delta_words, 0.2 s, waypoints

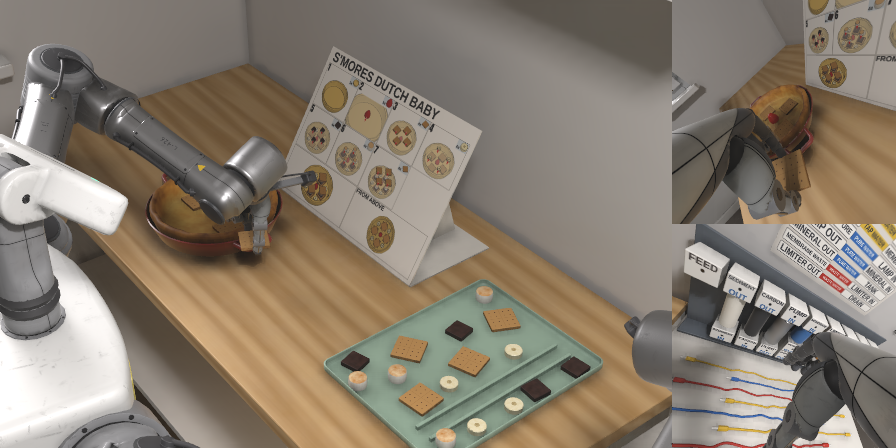R 437 926 851, 0 100 0, 97 0 24, 104, tips 9 -10 133, 25 112 135, 7 113 135, -11 113 131. L -156 1060 1495, 0 100 0, 36 0 -93, 30, tips 13 -18 134, 16 -81 135, 7 -48 69, -11 -45 62. Base. Camera 1163, -1 57 82, 100 1 0

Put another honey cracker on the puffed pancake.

R right 0 L left 37 away 42 ccw 8 close 15t500493499i500507499m500500500r500500500 B500500500
